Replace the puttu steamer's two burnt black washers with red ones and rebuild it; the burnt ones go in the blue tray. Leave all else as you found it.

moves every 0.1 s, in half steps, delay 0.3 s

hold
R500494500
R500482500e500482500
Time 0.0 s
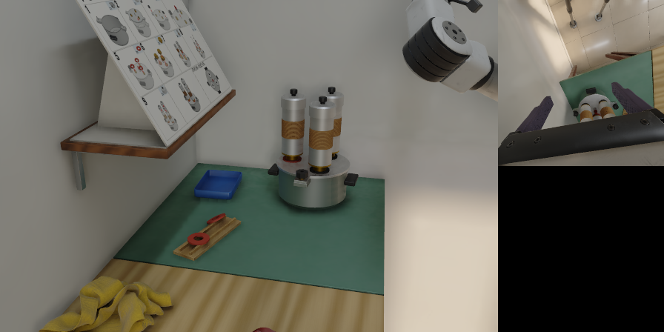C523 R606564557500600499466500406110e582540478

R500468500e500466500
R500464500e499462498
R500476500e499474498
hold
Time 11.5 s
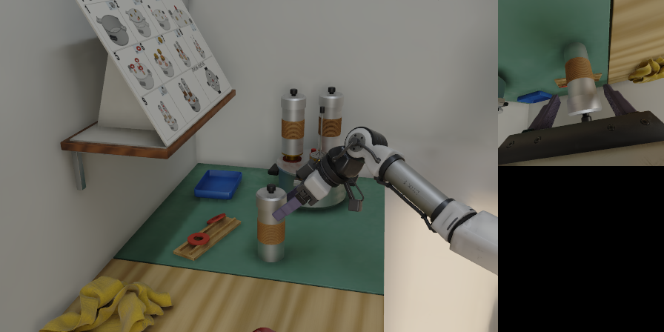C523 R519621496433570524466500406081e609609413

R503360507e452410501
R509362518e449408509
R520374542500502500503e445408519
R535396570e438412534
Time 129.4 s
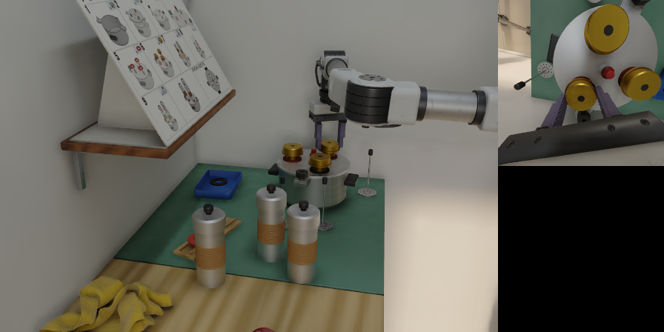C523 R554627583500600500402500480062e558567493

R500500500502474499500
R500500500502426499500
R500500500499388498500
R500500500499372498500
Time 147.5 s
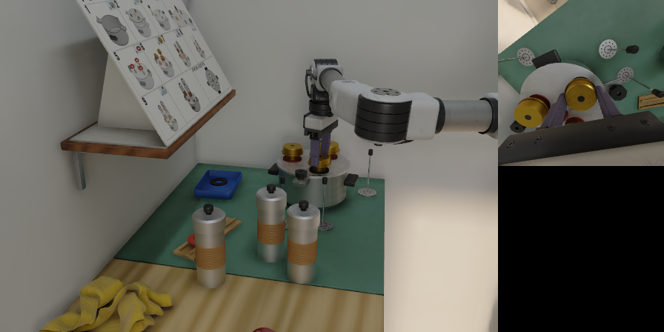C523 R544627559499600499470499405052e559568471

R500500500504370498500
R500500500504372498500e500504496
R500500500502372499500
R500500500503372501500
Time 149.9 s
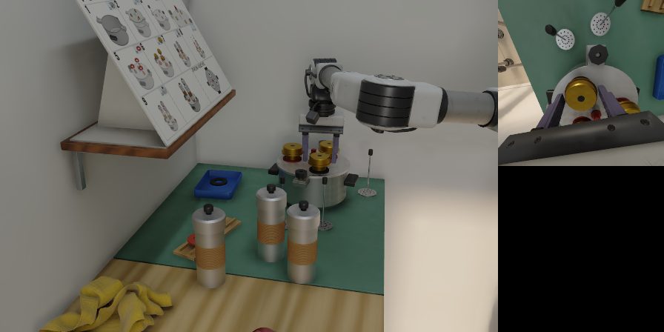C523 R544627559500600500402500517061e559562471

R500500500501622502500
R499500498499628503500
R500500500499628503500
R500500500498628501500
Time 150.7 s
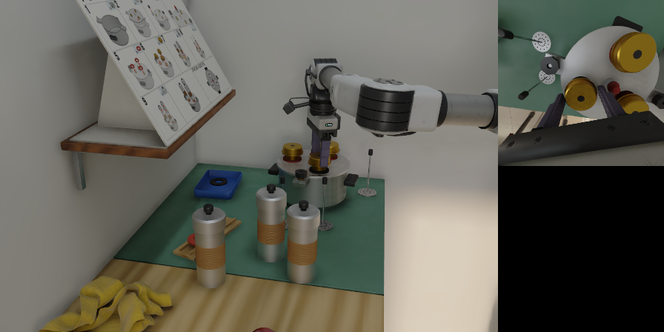C523 R544627559500600500505500600062e559564470

R500500500499628503500
R500500500499628503500
R500500500498628501500
R500500500500628500500
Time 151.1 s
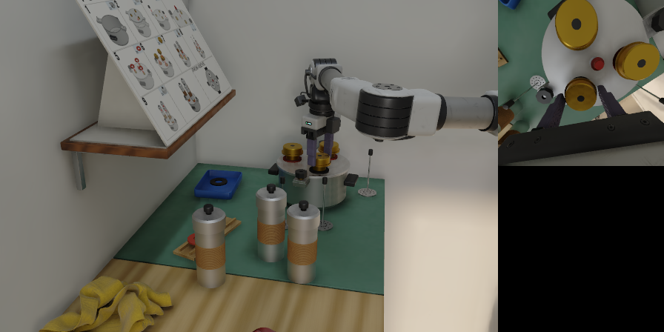C523 R544627559500600500581500558062e559566470

R500500500500630500500
R500500500501630502500
R500500500501628502500e499510503
R500500500498628501500
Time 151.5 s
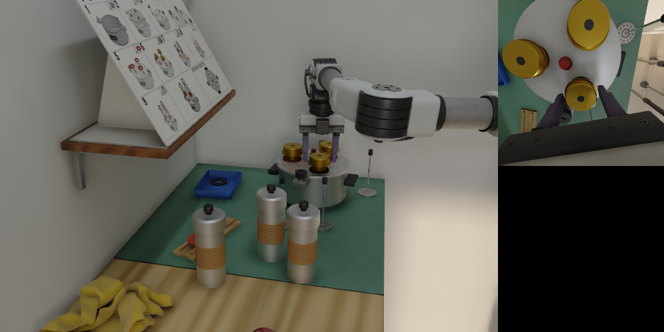C523 R544627559501600500596499472062e559567470

R500500500498628501500
R500500500499628503500
R500500500501628502500
R500500500500628500500
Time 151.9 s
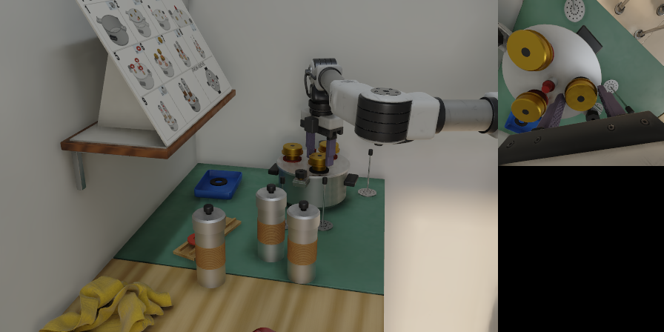C523 R544627559500600499538499408062e559568471

R500500500498628501500
R500500500498620501500
R500500500500580500500
hold
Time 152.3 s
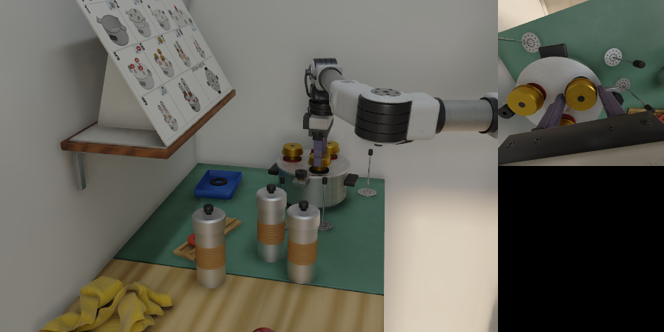C523 R544627559500600500452500412062e559568470

hold
hold
R500500500500500500460
R500500500500500500460
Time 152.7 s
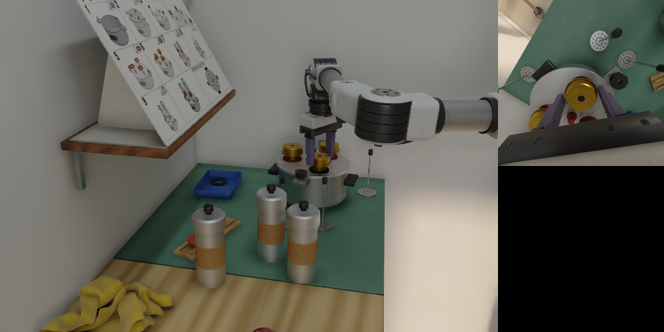C523 R544627559500600500424500434061e559568470

R500500500500500500460
hold
R500500500500500500460
R500500500500500500490
R500500500500474500490e500504500
R500500500500426500490
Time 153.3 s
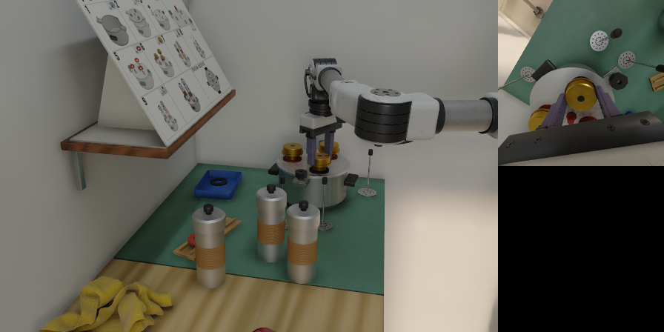C523 R544627559500600500424500435053e559568470

R500500500500388500500
R500500500500374500500e500498500
R500500500500372500500
R500500500501370497500
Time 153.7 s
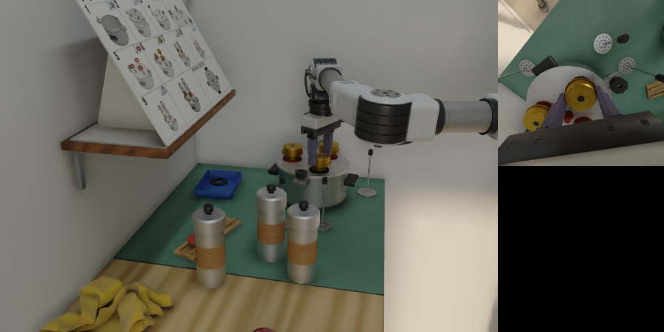C523 R544627559500600500449500414053e559568470

R500500500501370497500
R500500500501372497500e500500500
R500500500502372499500
R500500500502372499500
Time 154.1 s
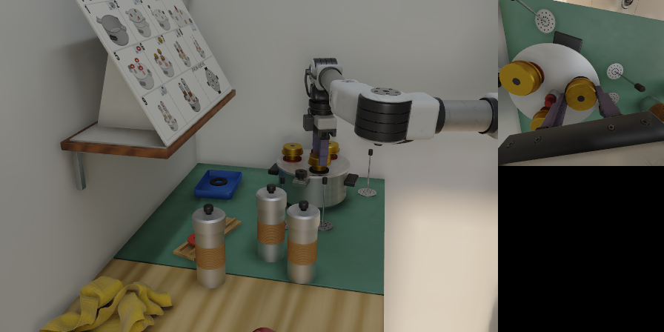C523 R544627559500600499536499407053e559567471

R500500500502370499500
R500500500502370499500e500500500
R500500500502372499500
R500500500502372499500
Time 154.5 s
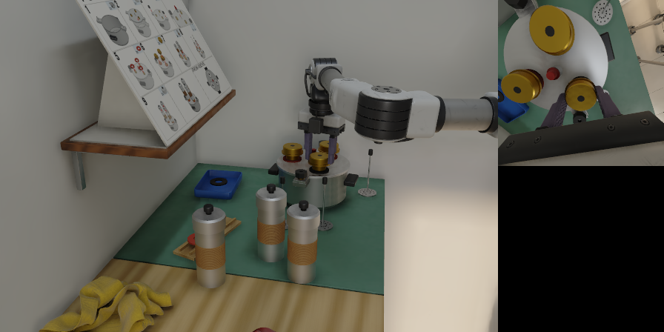C523 R544627559500600499595500470053e559566470

R500500500504372498500
R500500500504372498500
R500500500504372498500e500498500
R500500500503370496500
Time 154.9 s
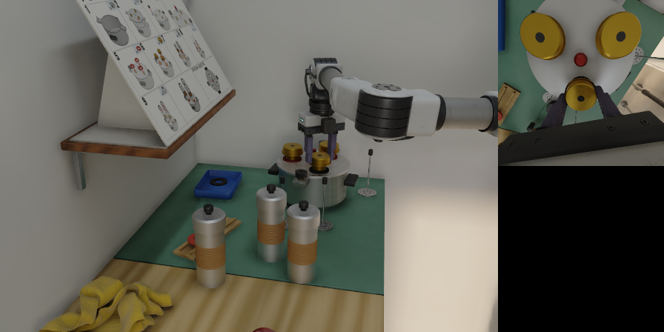C523 R544627559500600500576501565053e559565470

R500500500503370496500
R500500500504372498500
R500500500504372498500
R500500500504372498500e501496497
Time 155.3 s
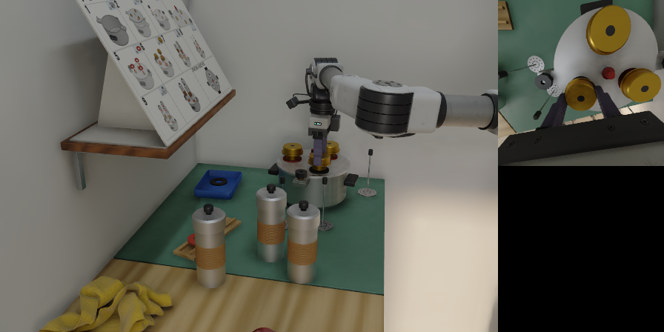C523 R544627559500600499497501600053e559564471

R500500500504372500500
R500500500503372501500
R500500500503398501510e501496497
R500500500501444502508
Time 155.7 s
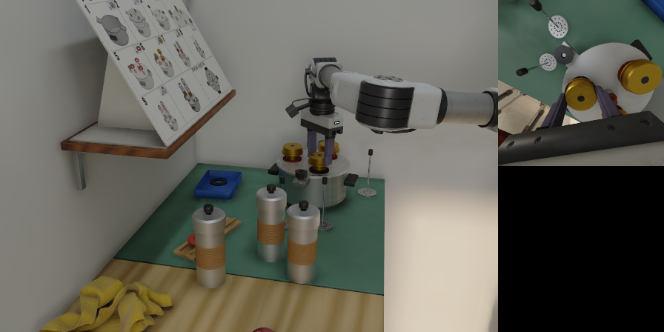C523 R544627559500600499427501568053e559562471

hold
hold
R500500500502528499500
R500500500500576500500
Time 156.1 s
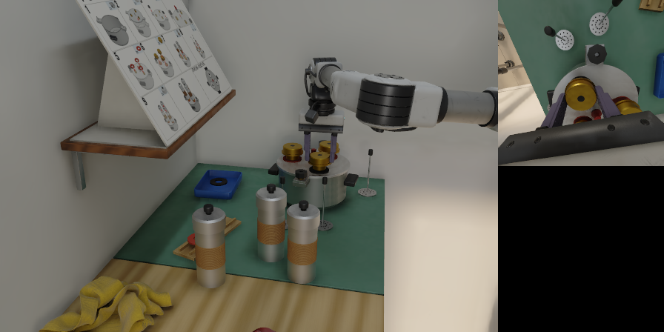C523 R544626559500600499401500517061e559561471

R500500500501612502500
R501500502501626502500
R500500500501628502500
R500500500499630503500
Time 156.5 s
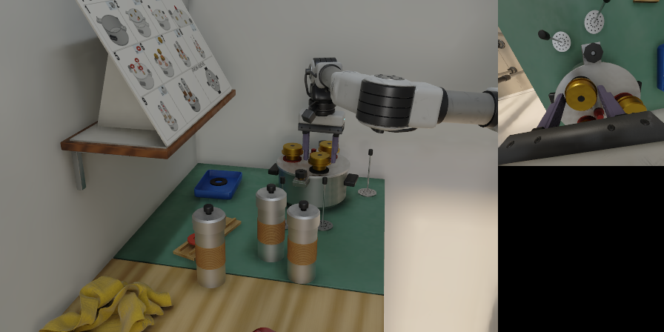C523 R544627559500600500412500548061e559562470

R500500500499630503500
R500500500498628501500e499514498
R500500500500628500500
R500500500500628500500
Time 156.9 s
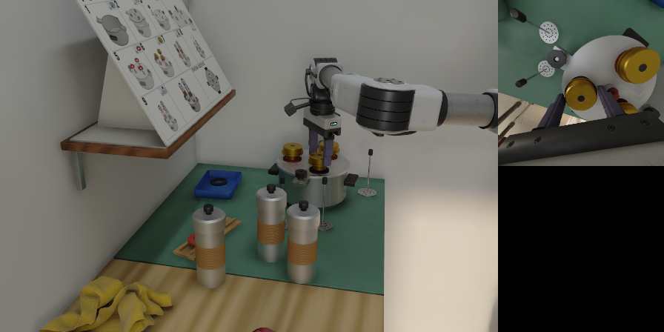C523 R544627559499600500483500599061e559564470

R500498500501628502500
R500500500501628502500
R500500500499628503500
R500500500498628501500
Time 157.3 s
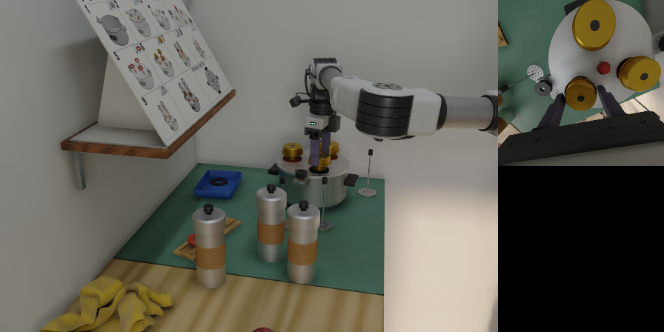C523 R544626559500600500566500575061e559566470

R500500500498630501500
R500500500500630500500
R500500500501628502500
R500500500501628502500
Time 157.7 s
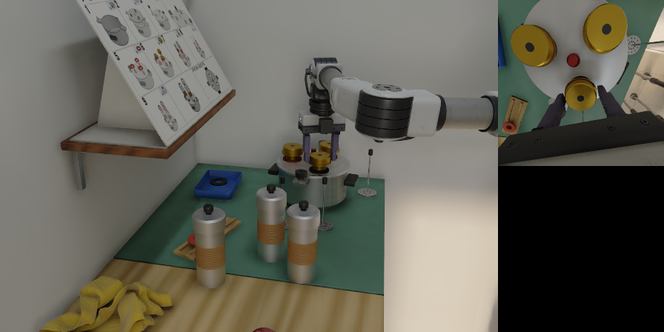C523 R544626559500600500600500495061e559567470

R500500500498628501500
R500500500498628501500e499510503
R500500500498628501500
R500500500500628500500
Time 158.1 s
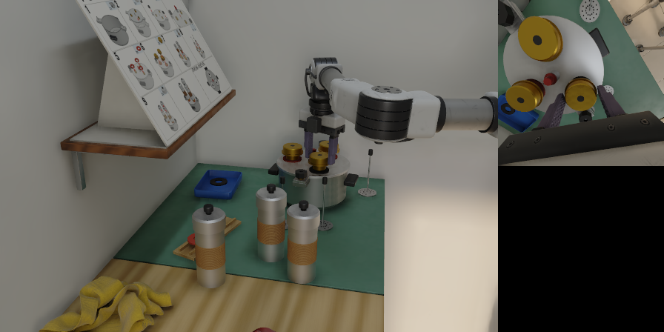C523 R544626559500600500558500418061e559567470

R500500500501628502500
R500500500501628502500
R500500500498602501460
R500500500498554501460
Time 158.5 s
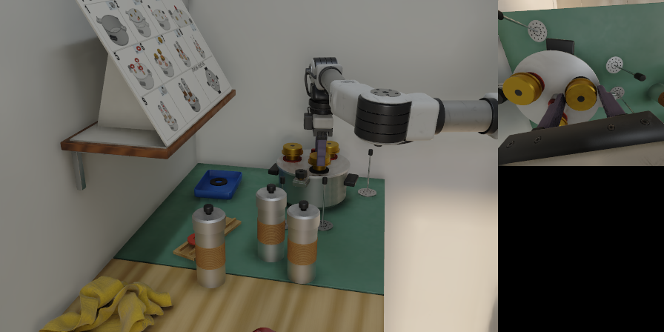C523 R544626559500600500472500404061e559569470

R500502500500516500460
hold
hold
R500500500500500500460
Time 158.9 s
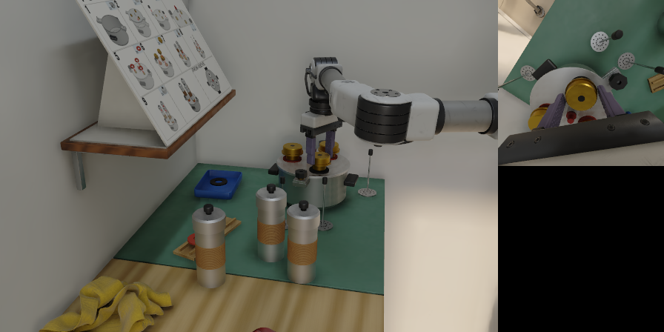C523 R544626559500600499424499435061e559569470

R500500500500500500490
R500500500500500500490
R500500500500500500490
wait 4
R500500500500450500500
R500500500500400500500
R500498500502374499500e500500500
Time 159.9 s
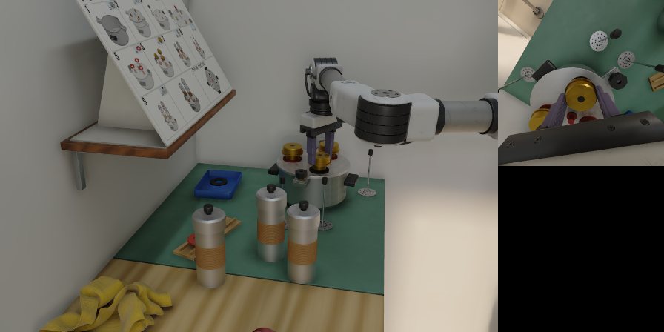C523 R544627559500600500424500435053e559569470

R500498500501372497500
R500498500501370497500
R500498500502370499500
R500498500502372499500
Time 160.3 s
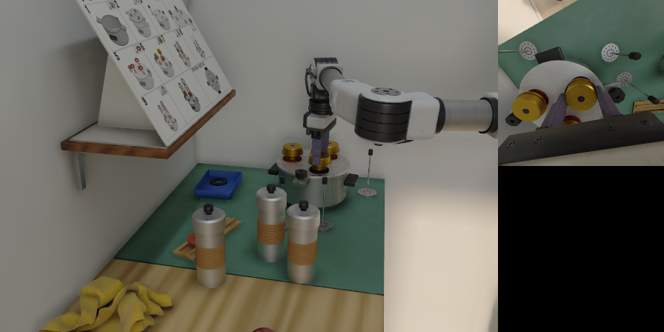C523 R544626559500600499480499402053e559568471

R500498500502372499500e500502500
R500498500502372499500
R500498500502372499500
R500498500504372498500
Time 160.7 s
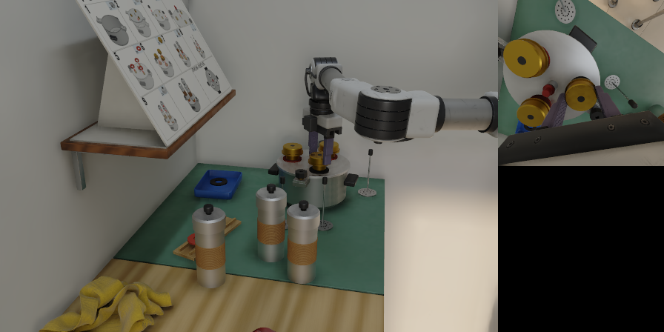C523 R544626559500600499564499424053e559567471

R500498500502370499500
R500498500502370499500
R502498499502372499500e500500500
R502498499501372497500
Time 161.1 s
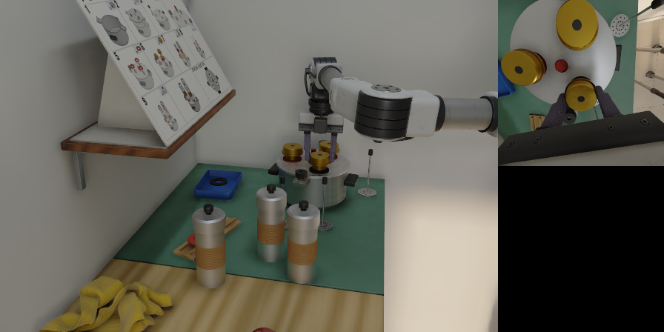C523 R544626559500600500600500503053e559566470

R502498499501372497500
R502498499502372499500
R502498499504372498500
R502498499504372498500
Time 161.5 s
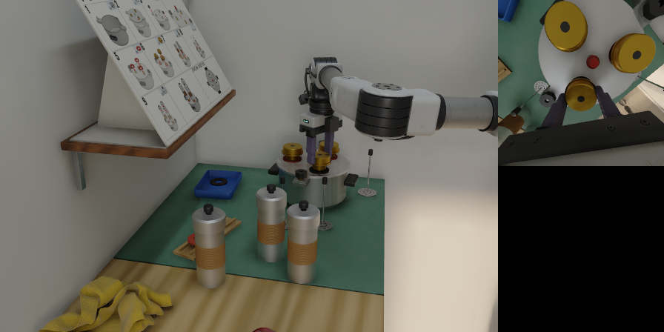C523 R544626559500600500560501580053e559565470

R503500501504370498500e501498493
R503498501504370498500
R503498501504372498500
R501498502504372500500
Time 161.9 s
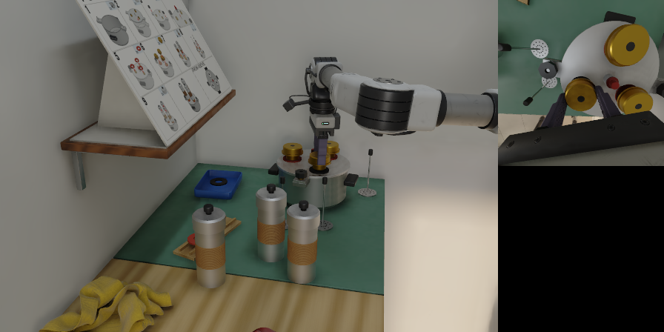C523 R544626559499600499475501597053e559563471

R501500502503380501510
R501500502503422501508
R501500502503468501500
hold
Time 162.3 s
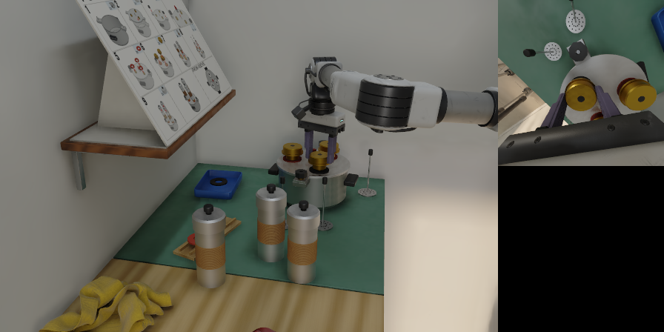C523 R544626559500600499409500540053e559561471

hold
hold
R500500500500508500500
R500500500500550500500e499512498
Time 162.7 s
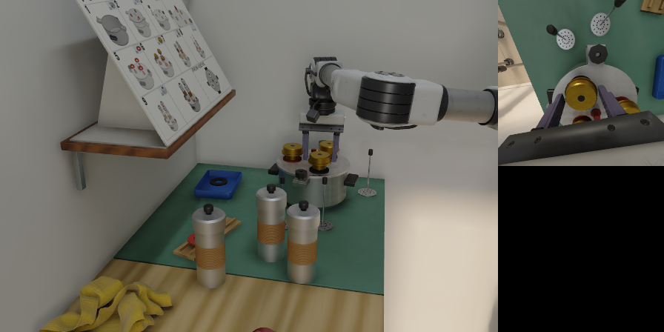C523 R544626559500600500402500517061e559560471

R500500500500596500500
R499500498501622502500
R499498498499628503500
R500500500499628503500
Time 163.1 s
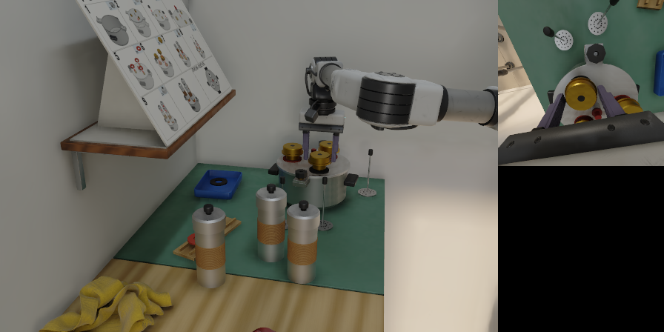C523 R544626559500600500408500539061e559562470

R501500502498628501500
R500500500500628500500
R500500500500628500500
R500500500501628502500
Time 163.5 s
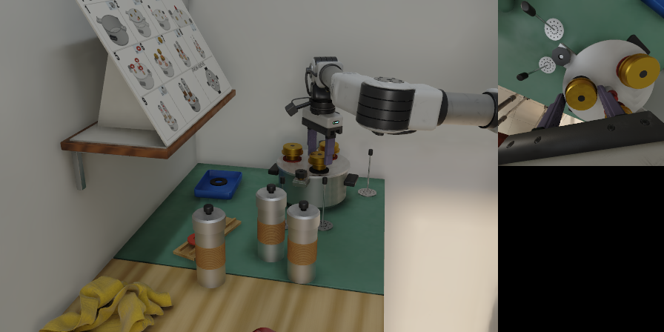C523 R544626559500600500483500598061e559563470

R500500500501628502500
R500500500501630502500e499516498
R500500500498630501500
R500500500498628501500
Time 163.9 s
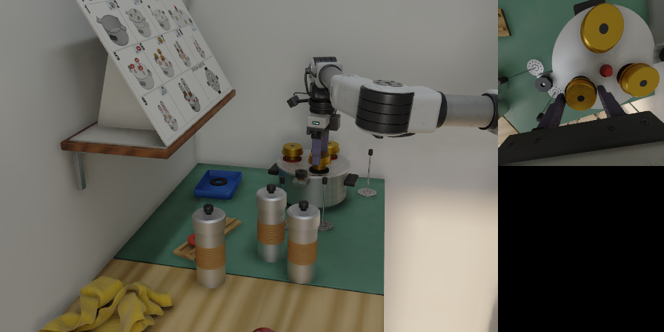C523 R544626559500600500557500582061e559565470

R500500500501628502500
R499500498501628502500
R499500498500628500500
R500500500498628501500
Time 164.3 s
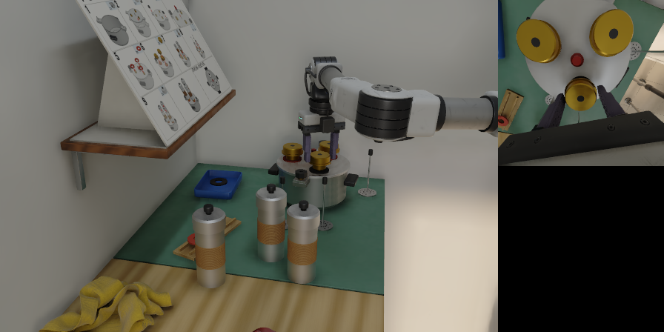C523 R544626559500600500600500494061e559567470

R501500502498628501500
R500500500499628503500
R500500500501628502500
R500500500500628500500
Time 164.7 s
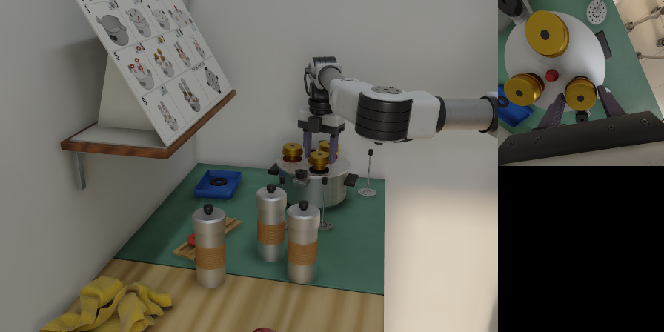C523 R544626559500600500567500426061e559567470

R500500500500628500500
R500500500498630501500e499510503
R500500500499620503500
R500500500501578502500
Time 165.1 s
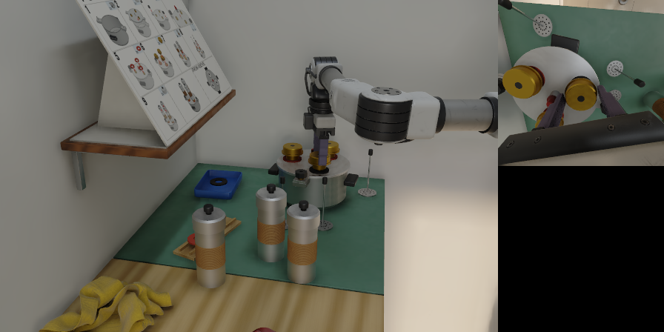C523 R544626559500600500483500401061e559568470

R500500500500532500500
hold
hold
hold
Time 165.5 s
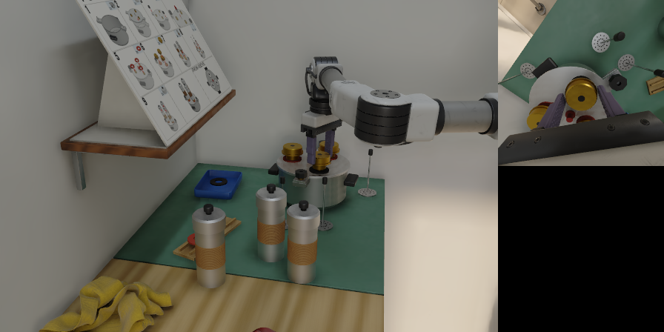C523 R544626559500600500425500434061e559569470

R499500498500500500460
R499500498500500500460
R500500500500500500460
hold
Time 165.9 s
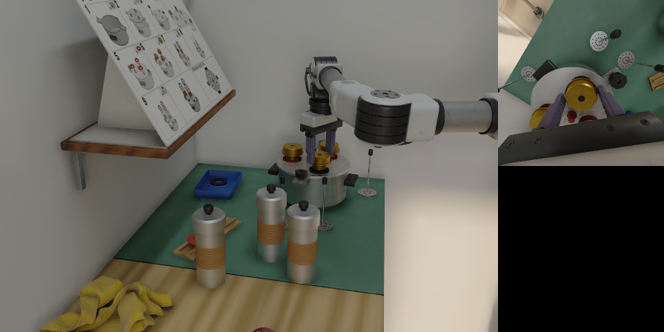C523 R544626559500600499424500435061e559569470

R500500500500500500460
R500500500500500500490
R500500500500474500490
R500500500500426500490
